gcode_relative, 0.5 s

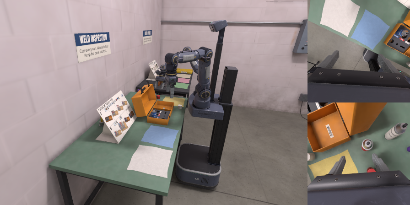R 528 -184 174, 13 39 -91, 95 -32 0, 75. L 296 569 402, 0 0 -100, 36 -93 0, 110. Base. Camera 148 1643 804, 21 -89 -40, -97 -24 2

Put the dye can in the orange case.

T1 G91 G1 X40.2 Y9.8 Z-19.8
T2 G91 G1 X0.4 Y0.2 Z-0.2
